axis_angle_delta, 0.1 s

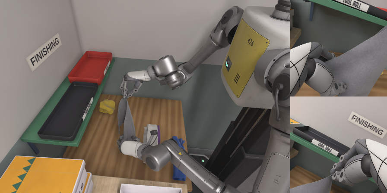R 551 0 372, 37 19 -91, 92 0 38, 0, tips 17 45 135, 26 54 136, 6 51 135, -11 51 131. L 525 103 188, 11 -78 -61, -99 -14 0, 20, tips 16 -32 134, 25 -68 135, 6 -68 135, -11 -69 131. Base. Camera 437 574 885, 3 -75 -66, -100 -8 4

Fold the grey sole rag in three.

right position: 0.0 0.0 0.0; thumb: 0.2 2.1 -0.8; index: -0.4 -1.2 -0.5; middle: -0.1 -0.3 -0.2; ring: 0.0 0.0 0.0
left gripper: 1.9; thumb: 0.0 0.0 0.0; index: 0.0 0.0 0.0; middle: 0.0 0.0 0.0; ring: 0.0 0.0 0.0
